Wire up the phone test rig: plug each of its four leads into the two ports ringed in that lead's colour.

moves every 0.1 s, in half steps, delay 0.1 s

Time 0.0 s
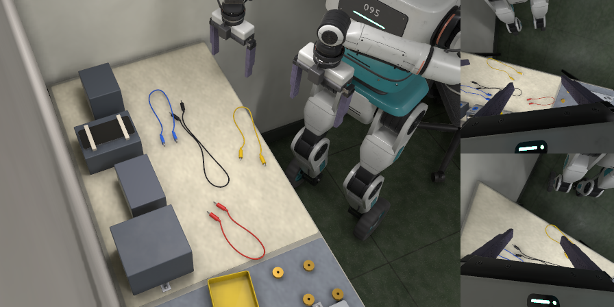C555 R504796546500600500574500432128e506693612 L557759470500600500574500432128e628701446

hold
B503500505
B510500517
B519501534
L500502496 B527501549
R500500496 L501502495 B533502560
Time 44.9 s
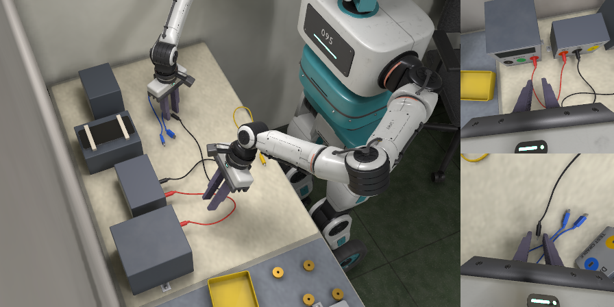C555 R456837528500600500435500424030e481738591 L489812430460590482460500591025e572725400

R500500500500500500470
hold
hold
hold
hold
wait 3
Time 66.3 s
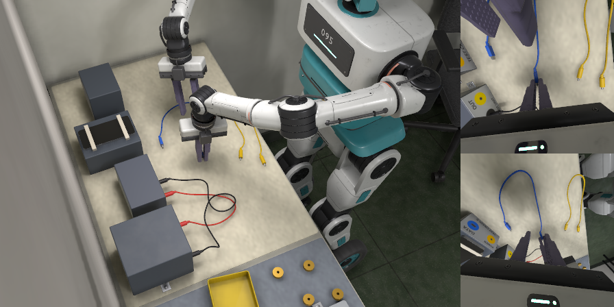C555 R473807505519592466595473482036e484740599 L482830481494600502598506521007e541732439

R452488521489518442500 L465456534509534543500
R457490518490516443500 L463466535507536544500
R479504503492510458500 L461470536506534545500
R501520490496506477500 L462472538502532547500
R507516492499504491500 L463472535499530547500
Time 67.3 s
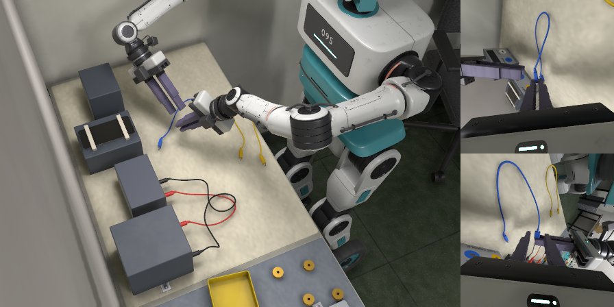C555 R465807507555569453566429475036e482749589 L465813498434571525567570475007e546727427

hold
hold
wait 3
R513514490502500499500
R524526481
R526528480e501508497
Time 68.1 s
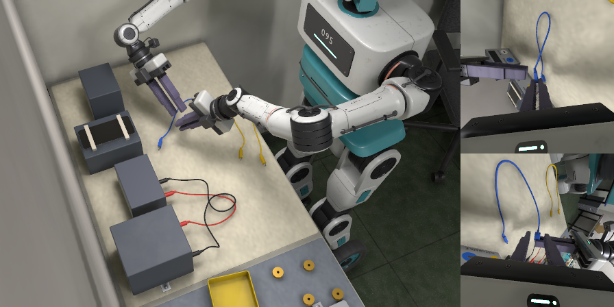C555 R467810505556569453566429474036e482751589 L465813498434571526566571475007e546727427

R519520484e499502498
R509510492
hold
hold
R500500500500500500464
hold
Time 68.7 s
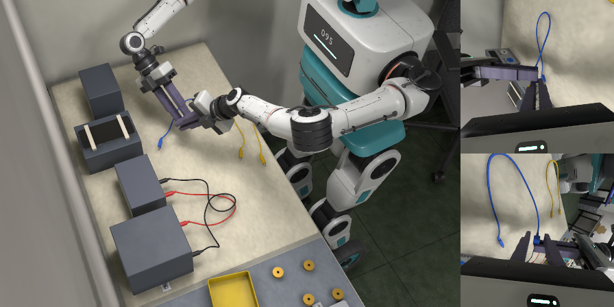C555 R470813503555569453566429474036e482751589 L465813498434571526566571475007e546727427

hold
hold
R500500500
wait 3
L500500500498500501522
hold
hold
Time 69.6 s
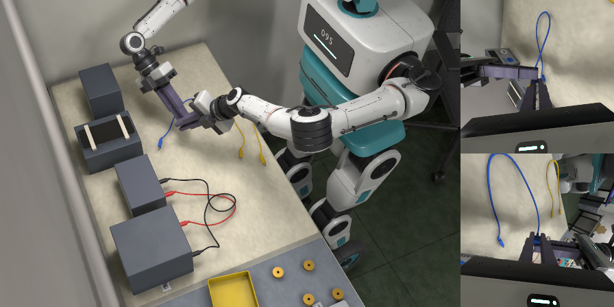C555 R470813503555569453566429475015e482751589 L465813497434571525566571475008e546727427

hold
hold
hold
L506490499e504486495
L519470493e510468490
R492504502505506504500 L531446486e523452475
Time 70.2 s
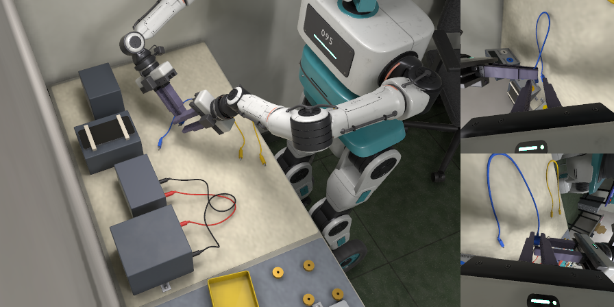C555 R470813503556569453566429474015e482751589 L466812498434571525566571474029e547726427

R479508508513514511500 L543430482e531442470
R466512513524522521500 L541432483e533440474
R455518519532530528500 L531448489e527454482
R449522523537536532500 L518470494e517472490
R444522523535538533500 Le507488496
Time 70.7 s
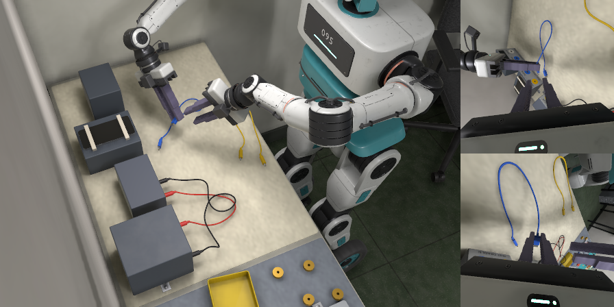C555 R463816506538583458569445453015e482746592 L476796494434571525566571474029e554712420

R444520523530540536500 L502500499
R444520523527542538500
R446522522524542537500 L500500500
R445524520522540538500
R447524512518532531500
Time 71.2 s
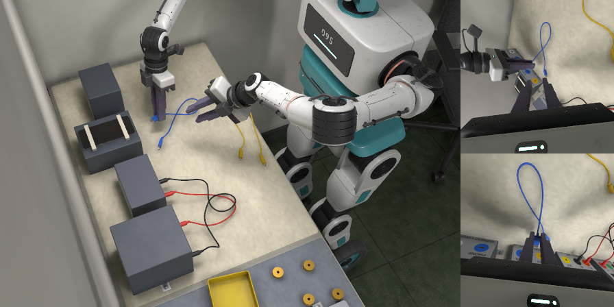C555 R446823513490598481552488416015e481738592 L477795493434571525566571474029e555711420

R455526498508520518500
R465524492502510508500
R475512489
R483502491501500502500
hold
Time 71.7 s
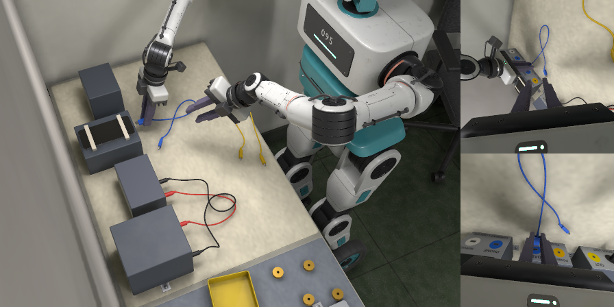C555 R437828512476596489541500409015e480740586 L476795493434571525566571474029e555711420

hold
hold
hold
hold
hold
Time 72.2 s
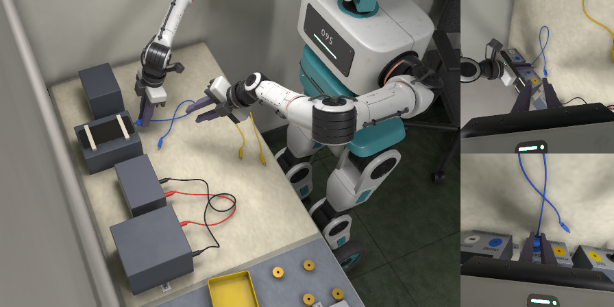C555 R436828512476596489542500409015e480741585 L476795493434571525566571474029e555711420

hold
R497500499
R495500499
R493500495
R490500494
R487500494
R482500492
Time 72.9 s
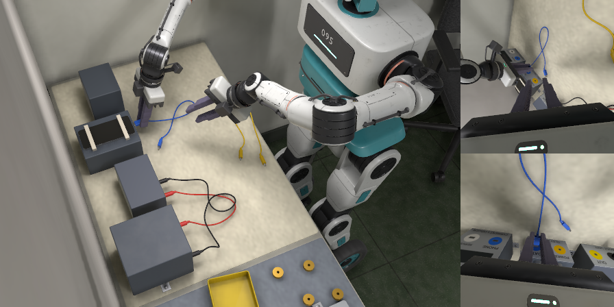C555 R434828511476596489542500409015e479741584 L477795493434571525566571474029e555711420

R479498491
R479496491
R482496492
hold
hold
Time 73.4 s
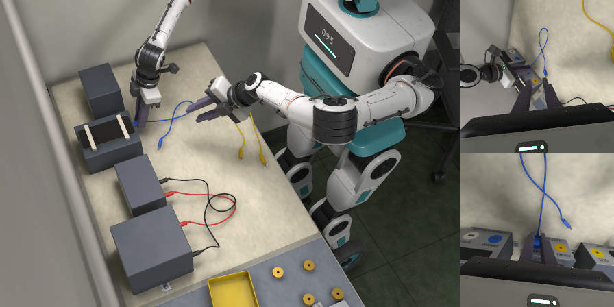C555 R433828510478597490541500409015e479741582 L477795493434571525566571474029e555711420

R494500497499500503500
R503500501500500500500
R504502502
hold
hold
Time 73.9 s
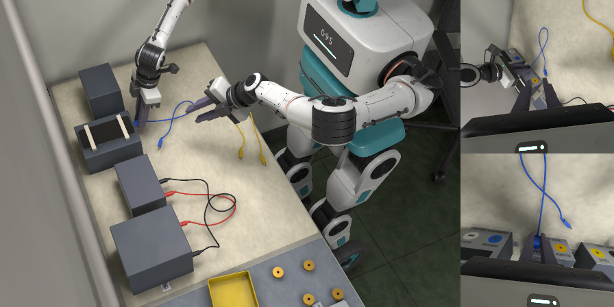C555 R433828510477597490541500409015e479741582 L476795493434571525566571474029e555711420

R504502502499500498514 L511500480
L524500458
R505500501502500499500 L536500438e547494450
L542500425e560490444
R500498500 L543500419e571498438
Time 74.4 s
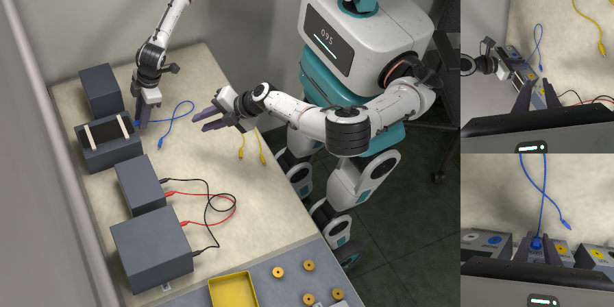C555 R434828511478597490542500409029e479741583 L482795483434571525566571474029e561710413

L542500425e573512439
L532500444
R503498501500498500500 L520502463
R511482503500494500500 L511502482
R521466504500486500500e503474526
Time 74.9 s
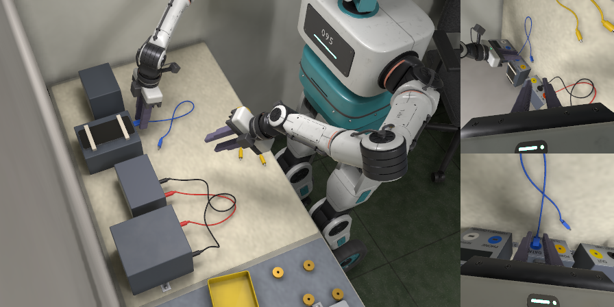C555 R434827511478597490543500410029e479741583 L491795467434571525566571474029e577712400

R529466495497468499500 L500500500
R532476484497452499500
R531492473497446499500
R528504468496446500500 L499500498
R525512467495446503500
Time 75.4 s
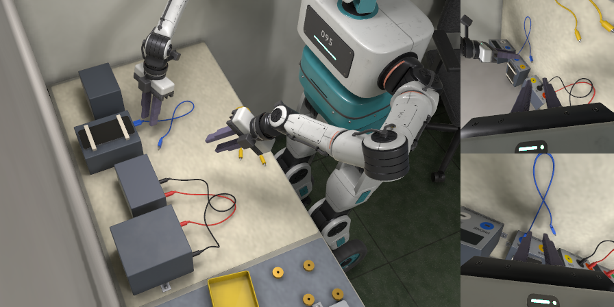C555 R442821507484597480573498432029e480738588 L491795467434571525566571474029e578711400

R525512467493446504500
R523510468493446504500e501506497
R521508469494450506500
R516506477494462506500
R513506486495476503500
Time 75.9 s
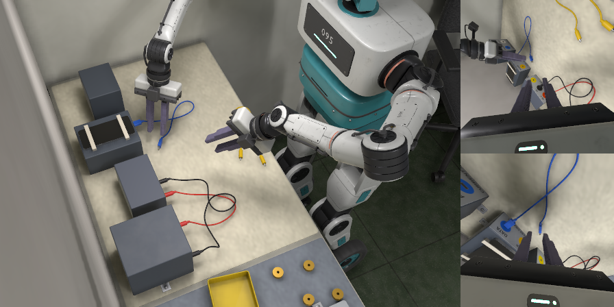C555 R448824498492595469597500474029e480740587 L491795467434571525566571474029e578711400

R505502493497488502500
hold
hold
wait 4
R500518500
R500534500
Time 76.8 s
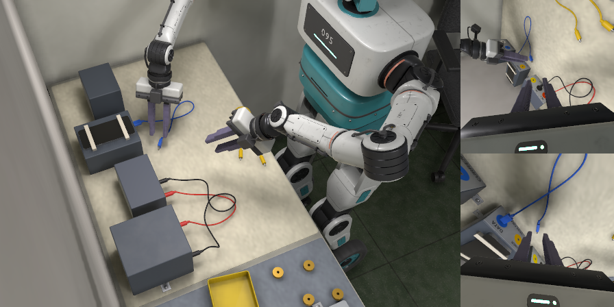C555 R449824497493594466598500482029e480742587 L491795467434571525566571474029e578711400

R500540500502498499500
R500536500500498500500
R500532500
R500524500
R500512500
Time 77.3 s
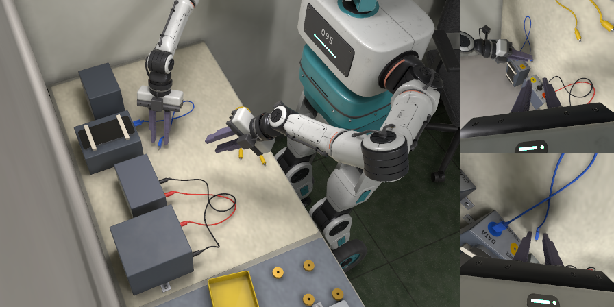C555 R449834497494594466598500483029e480746586 L491795467434571525566571474029e578711400

R500504500
hold
R500500500500500500470
hold
hold
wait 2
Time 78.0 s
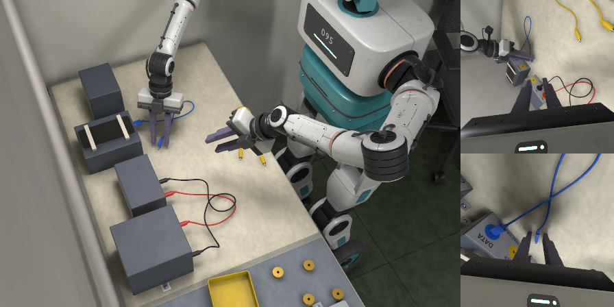C555 R449835497494594466598500483014e481747585 L491795467434571525566571474029e578711400

hold
hold
hold
R518480494
R537462488500496500500e498476508
R566468478500490500500e497478502
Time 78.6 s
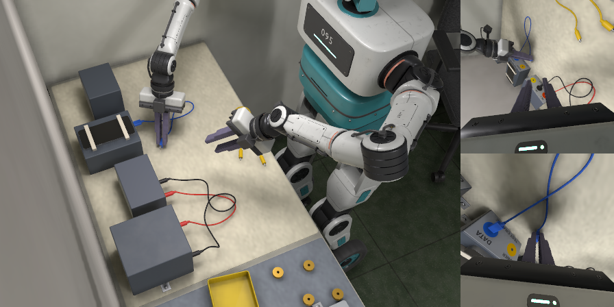C555 R452833496494594466599500483007e481746586 L491795467434571525566571474029e578711400

R591486470502484499500e497490490
R601498467500480500500e497502483
R597502467499480498500e497504483
R577512474499486498500e497506479
R553518483500492500500e498508480
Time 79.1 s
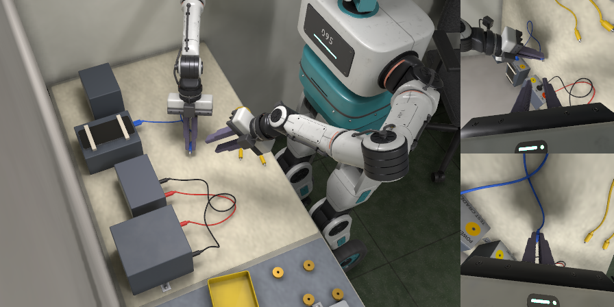C555 R476830488499594466600500498007e480744584 L491795467434571525566571474029e578711400

R531524489
R518526494499498498500
R506518499
R500506500500500500522
R500500500
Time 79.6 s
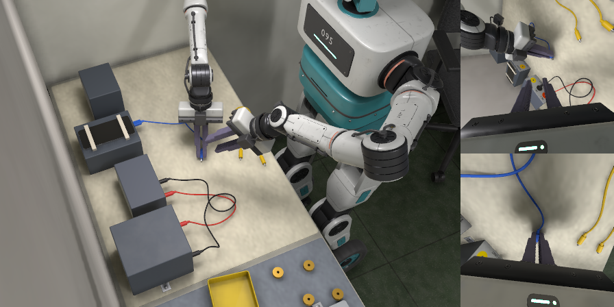C555 R482835486500594466600500501007e480747580 L491795467434571525566571474029e578711400

hold
hold
hold
hold
hold
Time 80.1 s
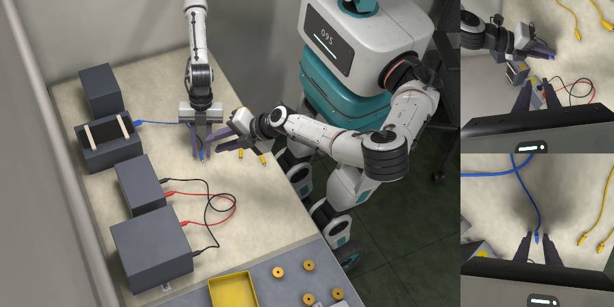C555 R482835486500594466600500501029e480747580 L491795467434571525566571474029e578711400

hold
R500472504501500502500 L495518507501492486500
R503444512504500507500 L488538516502484471500
R508430537508502518500 L484554523501476458500e420484565
R518430563513504527500 L481564527499470450500e409504578
R523434579515506530500 L483568531497468446500
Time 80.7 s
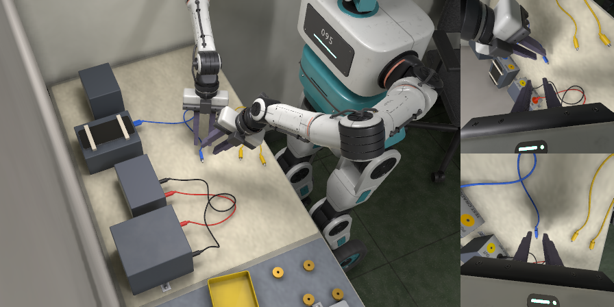C555 R484823492491595470600510500029e479741583 L488804471450585517584552486029e567708408

R523442584516506532500 L484568532495466447500
R519456568513506527500 L484568532493464448500
R511472547510504517500 L485564530491466452500
R505486525507502508500 L486548524492474466500
L490530515494482478500
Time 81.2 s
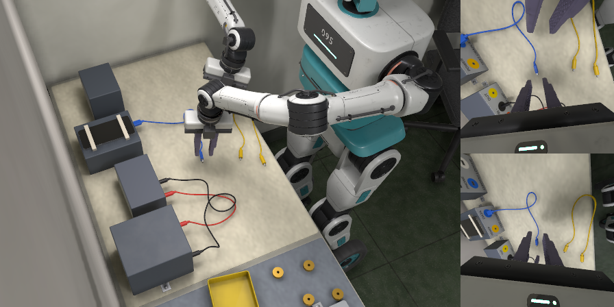C555 R488811509468593481595532498029e480733589 L484822479493600502599507513029e544721434

L494514506497490490500
L497504499499496498500
hold
hold
hold
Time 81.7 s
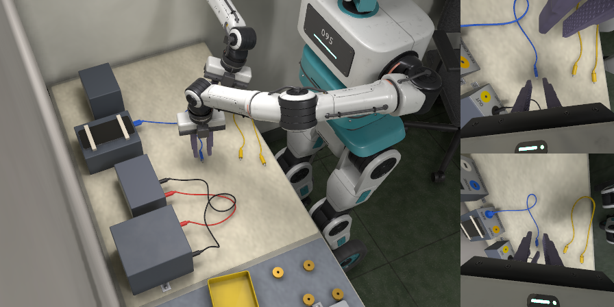C555 R489811510467593482594533498029e480733589 L483825481500600500598500519029e540728442

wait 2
L500518500500498500500
L499536503500496500500
L499542503500496500500
L498536501500496500500
L500530500
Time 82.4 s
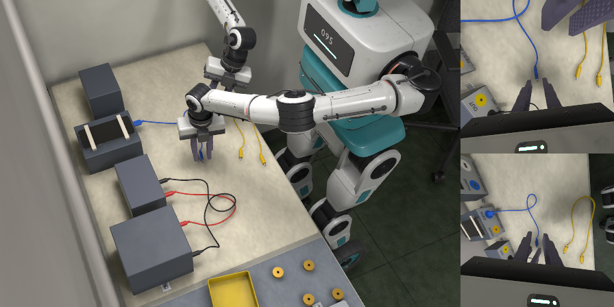C555 R489811510468593482595533498029e480733589 L483831481500600500598500521029e539732443

L500524500
L500514500
hold
hold
L500500500500500500470
hold
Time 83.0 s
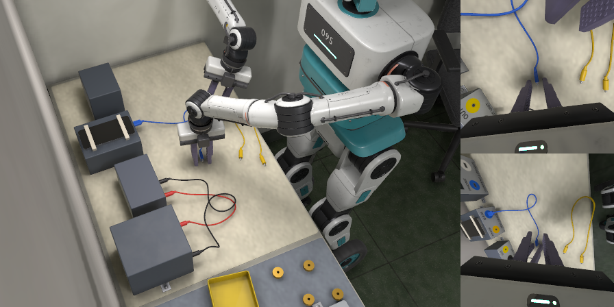C555 R489811510468593482595533498029e480733589 L483836481500600500597500522029e539735444

hold
hold
hold
hold
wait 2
R485500506498504485506 L498474501502502503500
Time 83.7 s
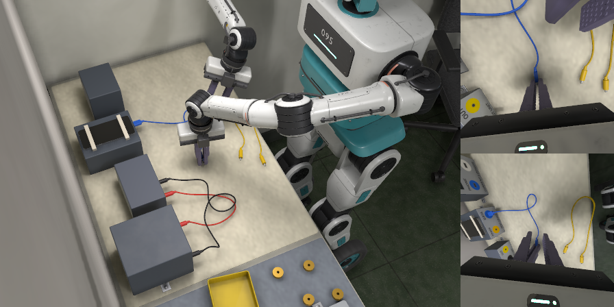C555 R489811510468593482595533498029e480733589 L483836481500600500597500522007e539735444

R469498511495508468500 L496448505503508510500
R453492515493512453500 L486430515505516520500
R446488518493514444500 L475424528507526533500
R440486516491514441500 L467432538508532542500
R443486517491514441500 L462448545509532543500
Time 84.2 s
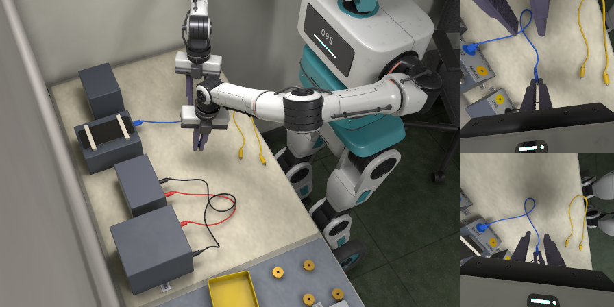C555 R478809513503598479599494488035e484732601 L479820485480598506598519508007e542723437

R445488516495514443500 L457470550507530544500
R448488514498512445500 L454486552505530544500e499496503
R454490513499510450500 L458494552501526538500
R458492511500510456500 L464496546499522535500
R462494510501510462500 L466496541498520533500
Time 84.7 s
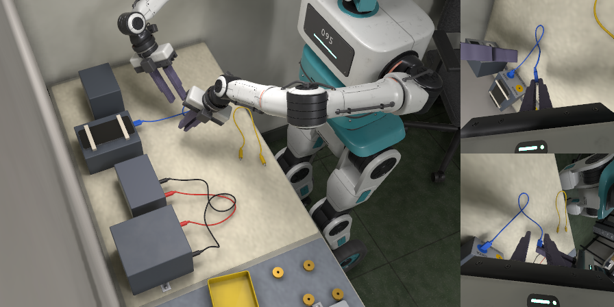C555 R462805517552581472579442478035e480739589 L466814500445581520580558482007e543719437

R479504500501508469500 L472494535500516528500
R499518491501504478500 L475494528500512523500
R506520490500502488500 L483494519500508516500
R502510496501502497500
R500502500
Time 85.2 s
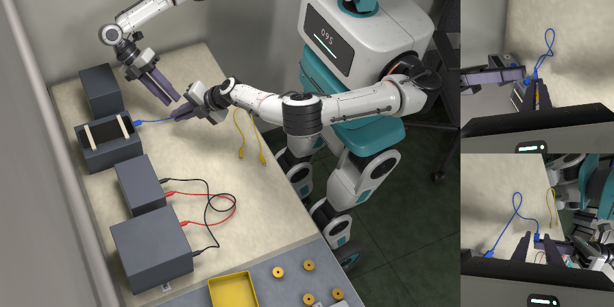C555 R461808516565570470566429475035e479745577 L461813507434571526566571475007e542726437

hold
hold
hold
hold
R513512490
R524526481502500499500e501504502
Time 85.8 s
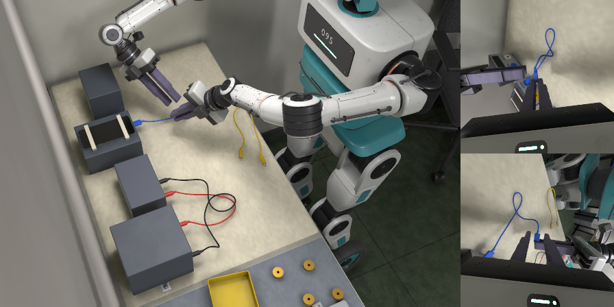C555 R462809515564571470566429475035e479745578 L461813506434571526566571475007e542726436

R524528481
R517520485
R509512492 L500500500
hold
hold
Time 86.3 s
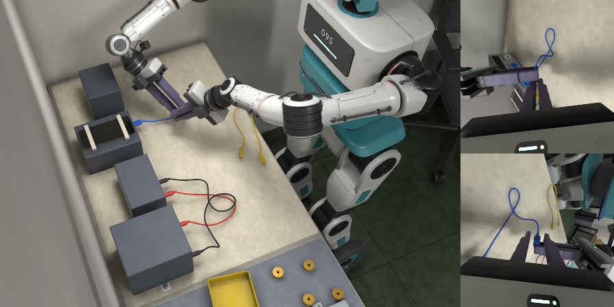C555 R466814512564571470566429474035e479746578 L461813506434571526566571475007e542726436

R500500500500500500464
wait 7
L500500500500500500522
hold
hold
hold
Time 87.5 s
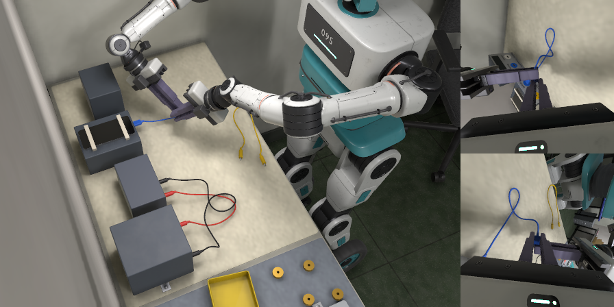C555 R466814512564571470566429474015e479746578 L461813506434571526566571475007e542726436

hold
hold
L508490498
L518468492
R491502508505506504500 L531446486e517450478
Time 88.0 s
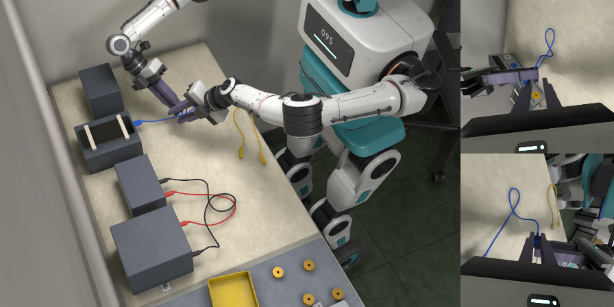C555 R466814512564571470566429474015e479747578 L462812506434571526566571475029e542726436

R474504520514514513500 L544430484e526434473
R454508536525522523500 L542434485
R438512548533530529500 L531450489
R428514556535536533500 L518470494
R427514558533538534500 L507488496
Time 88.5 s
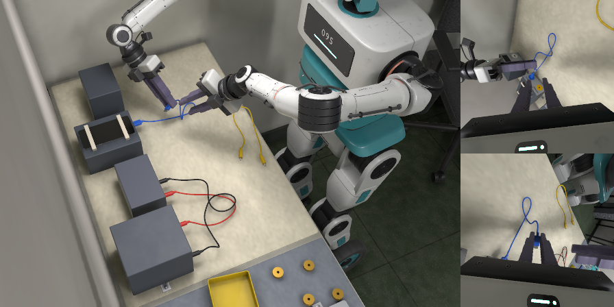C555 R457815519548584475569446452015e480741584 L471797503434571526566571475029e549712429

R429514557532540535500e506464534
R429518557528542537500
R430526555525542539500
R431536549522540538500
R440540532515532530500
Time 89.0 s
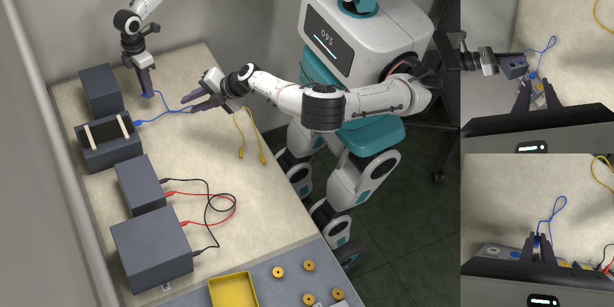C555 R437820535509599490555486417015e482734594 L472795502434571526566571475029e550711428

R454536508507518517500
R465526492502506508500
R475512489
R484502493
R494500497
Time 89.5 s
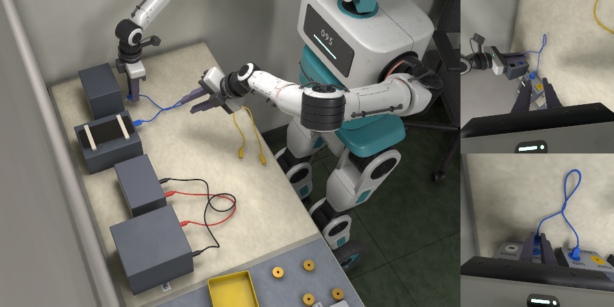C555 R425828538493600497542500409015e480736589 L472795502434571526566571475029e550710428

R499500498500500500500
hold
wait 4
R499500498
R496500498
R491500496
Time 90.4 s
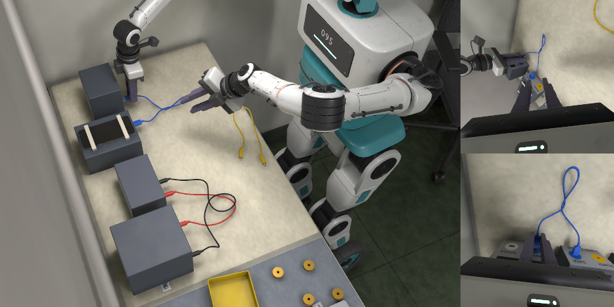C555 R424828537493600497542500409015e480737588 L472795502434571526566571475029e550711428

R488500495
R487500494
R483498491
R480496489
R479496487e495494480
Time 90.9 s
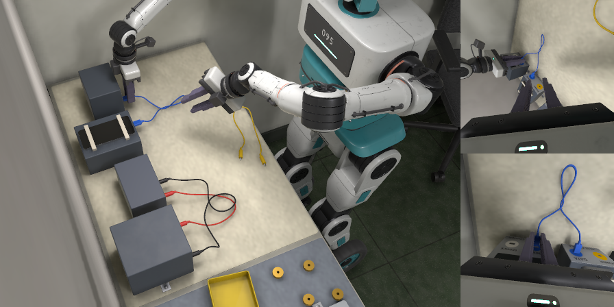C555 R422828537495600498542500409015e480738585 L473795502434571526566571475029e550711428

R479496487e496496486
Re501496497
hold
hold
hold
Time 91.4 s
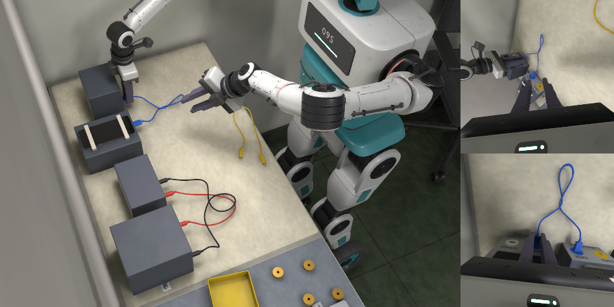C555 R421828536495600498542500409015e479737582 L472795502434571526566571475029e549710428

hold
R495498496498500504500
R503500501498500501500
R505500501
hold
hold
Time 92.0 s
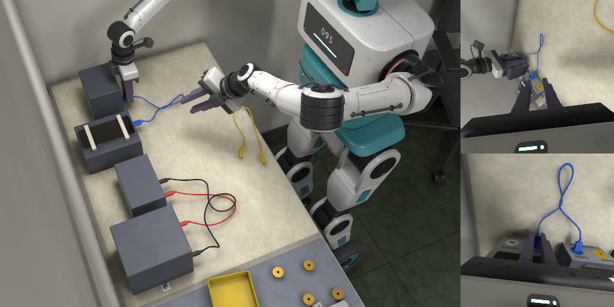C555 R421828536495600498541500409015e479737584 L472795502434571526566571475029e549710428

R500500500500500500500
hold
hold
hold
R501498502500500500514 L514500476
L528500449
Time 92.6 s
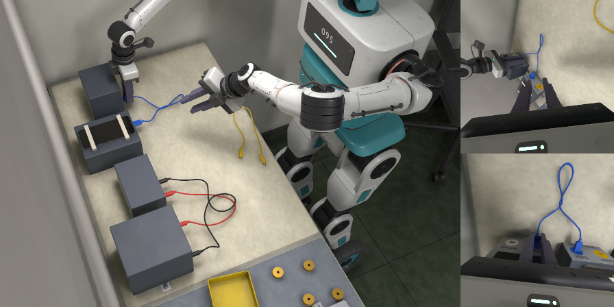C555 R421828536494600497541500409015e479737584 L472795502434571526566571475029e549710428

L542500425
L551500413e564490426
L552498407e573488427
L552500407e581502425
L553502404e592522423
